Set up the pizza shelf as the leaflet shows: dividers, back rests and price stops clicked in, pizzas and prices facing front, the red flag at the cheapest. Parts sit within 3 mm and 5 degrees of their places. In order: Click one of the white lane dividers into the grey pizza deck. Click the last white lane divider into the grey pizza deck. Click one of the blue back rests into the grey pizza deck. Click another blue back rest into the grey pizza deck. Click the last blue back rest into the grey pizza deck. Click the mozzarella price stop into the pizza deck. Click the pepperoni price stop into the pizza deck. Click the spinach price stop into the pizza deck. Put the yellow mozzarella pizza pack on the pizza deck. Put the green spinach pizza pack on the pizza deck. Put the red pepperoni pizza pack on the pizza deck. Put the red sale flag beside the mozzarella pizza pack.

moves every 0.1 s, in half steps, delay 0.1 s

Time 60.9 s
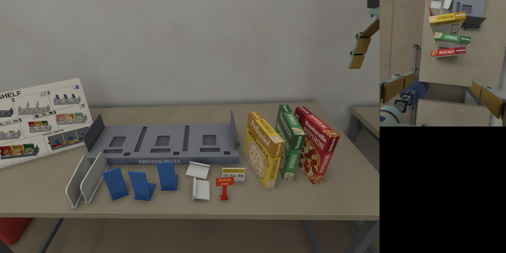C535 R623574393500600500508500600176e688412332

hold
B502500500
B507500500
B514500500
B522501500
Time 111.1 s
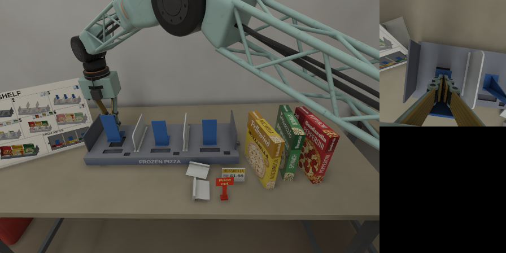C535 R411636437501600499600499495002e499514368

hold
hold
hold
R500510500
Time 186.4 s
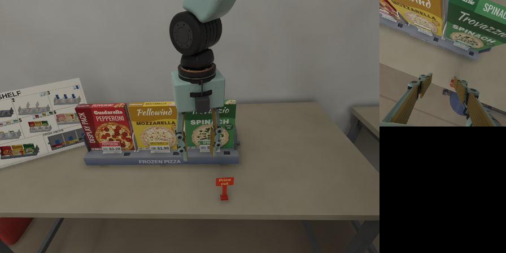C535 R501615372499600502599501516073e555434327

R574536459498514497500
R553526471
R531516481
R513506491499500498500
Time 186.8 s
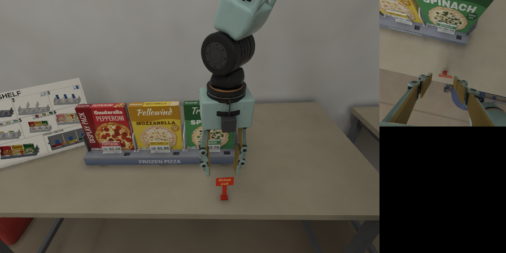C535 R517623363499600501600501504073e558433327

hold
hold
hold
R500500500499500498500
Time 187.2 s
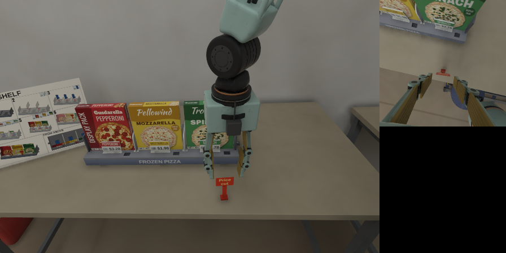C535 R518623362499600501600501504073e558433327

R500500500
R498508501
R501518502
R501534502499500498500
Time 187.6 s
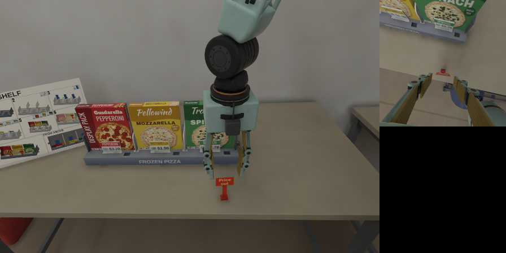C535 R518624362500600501600500504073e557434328

R501548502
R498550501
R500538500
R500522500
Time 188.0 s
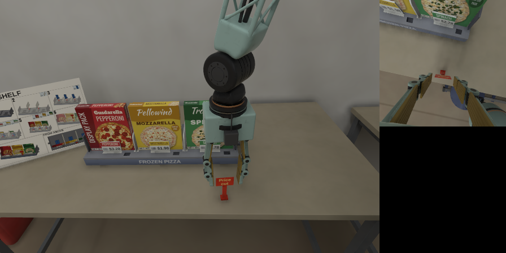C535 R518634363501600500600499504073e550440334

hold
hold
hold
hold
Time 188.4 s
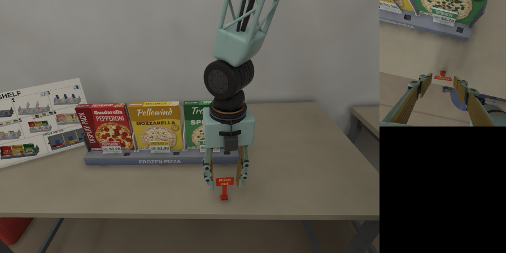C535 R518636363501600500600499504073e549441335

R500500500500500500477
hold
hold
hold
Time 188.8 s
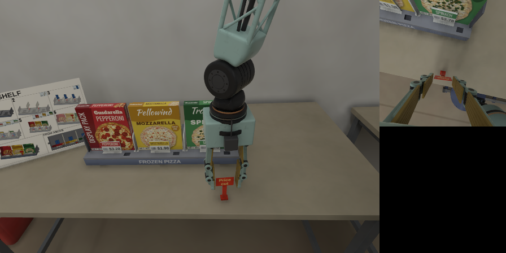C535 R518636363501600500600499504055e549441335

hold
hold
R500498500500500500494
R498488501
R495474506
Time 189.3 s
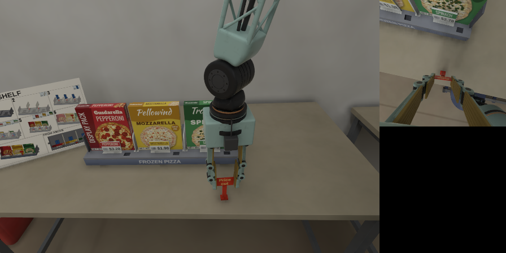C535 R518635363501600500600499504054e549441335

R478462525
R457460547500502500500
R442466567499504498500
R432474578500504500500
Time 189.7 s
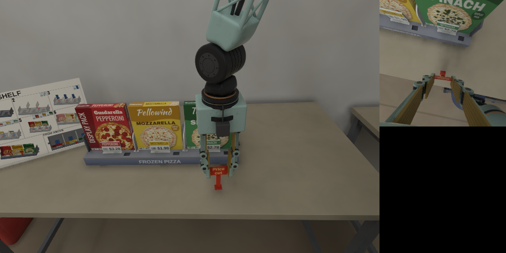C535 R510627371501600500600499502054e552439334

R427478584501504502500
R426478583502504503500
R426478583502504503500
R426478583504506502500
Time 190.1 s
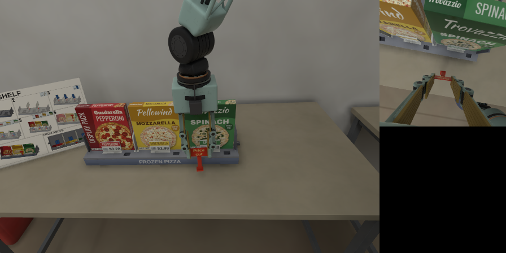C535 R495622389502600498600498499054e547444341

R426478583
R429482580504504502500
R438492572503504505500
R449508557
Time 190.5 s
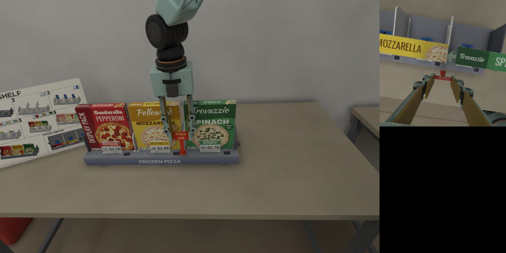C535 R480618405502600499600498496054e541452348

R468520534
R486528515
R498518504
hold
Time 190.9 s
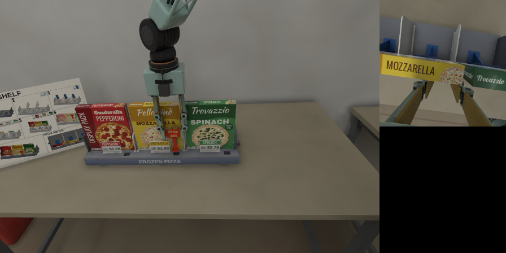C535 R476622410500600500600500496054e538456351

hold
hold
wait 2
R499510498499502498500
R499520498501502497500
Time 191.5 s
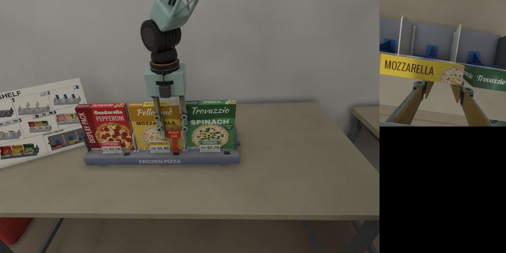C535 R476622410500600500600500496054e538456351

R497526499
R500522500
R501518502
R500516500
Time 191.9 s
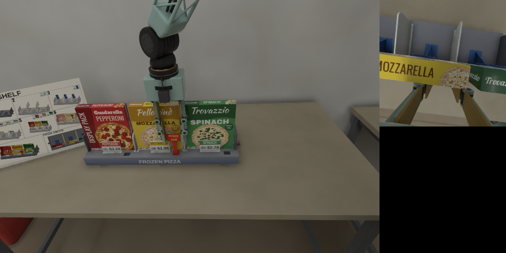C535 R476627410501600500600499495054e535459353

R500508500
hold
hold
R500506500498500501517
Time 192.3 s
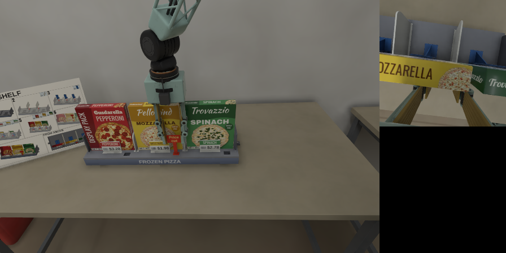C535 R476628410501600501600499495054e535459353

hold
hold
hold
hold
